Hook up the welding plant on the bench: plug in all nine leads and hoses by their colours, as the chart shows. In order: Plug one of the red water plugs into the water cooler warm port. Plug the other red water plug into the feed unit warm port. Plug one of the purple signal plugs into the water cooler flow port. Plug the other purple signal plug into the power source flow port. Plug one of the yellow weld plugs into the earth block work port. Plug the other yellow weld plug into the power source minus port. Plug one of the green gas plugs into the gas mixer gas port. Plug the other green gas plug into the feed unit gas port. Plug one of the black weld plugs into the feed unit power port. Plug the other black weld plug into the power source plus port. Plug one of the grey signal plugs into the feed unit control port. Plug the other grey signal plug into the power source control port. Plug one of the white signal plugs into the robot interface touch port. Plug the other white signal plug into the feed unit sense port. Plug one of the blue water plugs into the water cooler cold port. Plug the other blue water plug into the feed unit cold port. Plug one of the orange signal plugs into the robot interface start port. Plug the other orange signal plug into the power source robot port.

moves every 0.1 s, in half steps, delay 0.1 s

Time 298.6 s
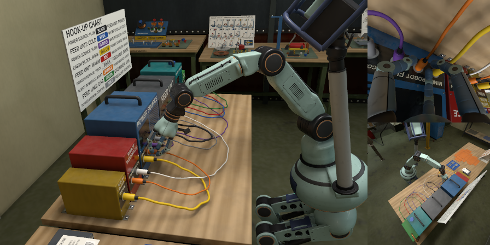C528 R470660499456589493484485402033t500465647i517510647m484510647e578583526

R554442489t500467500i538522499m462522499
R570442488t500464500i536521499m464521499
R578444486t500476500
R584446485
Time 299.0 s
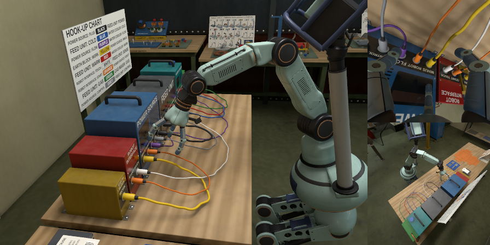C528 R483647497455589493484485402131t500426648i563537648m437536648e589576528

R586448484t500495499i504502499
R580454485t500497499
R571458486t500499500
R554468489
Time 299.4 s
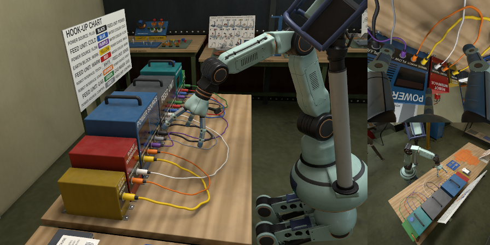C528 R502635493455589493484485402142t500417646i571541647m429541647e608567533

R539478491t500501500
R519490496
R504498500
hold
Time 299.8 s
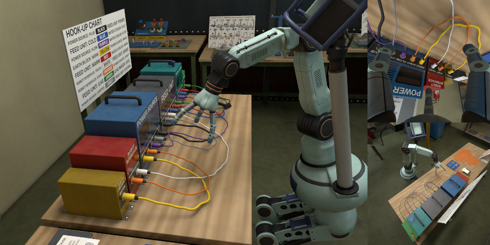C528 R508632492456589493484485402142t500418647i571541647m429541647e612566535

hold
hold
hold
hold
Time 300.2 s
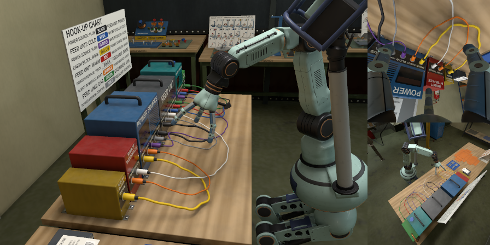C528 R508632492456589493484485402142t500418646i571541647m429541647e612566535

hold
hold
hold
hold
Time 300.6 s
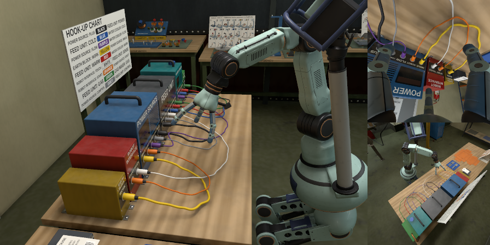C528 R508632492456589493484485402142t500418646i571541647m429541647e612566535

done
